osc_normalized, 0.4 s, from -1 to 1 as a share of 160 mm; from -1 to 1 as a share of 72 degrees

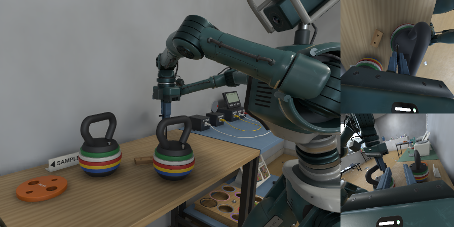R 476 -326 264, 25 97 -1, 97 -25 0, 34. L 421 -154 207, -2 1 -100, -68 73 2, 6. Base. Camera 304 751 412, 11 -97 -20, -99 -12 3

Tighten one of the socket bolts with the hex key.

[0.000, 0.000, 0.000, 0.000, 0.000, 0.000, 0.38, -0.005, 0.000, -0.005, 0.010, -0.006, 0.362, 1.00, 0.000, 0.000, 0.000]
